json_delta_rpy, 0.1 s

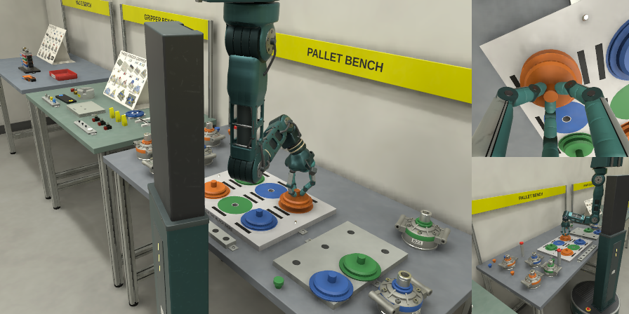R 338 139 53, 0 0 -100, -84 54 0, 15, tips 0 -16 152, 14 8 151, -13 8 151. Base. Camera -353 -978 764, 35 84 -41, 93 -37 2

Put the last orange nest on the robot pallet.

{"arm": {"position": {"x": 0.0, "y": 0.0, "z": -2.1}, "grip": 0.09, "middle": {"middle_x": 0.0, "middle_y": 1.0, "middle_z": 0.0}}}
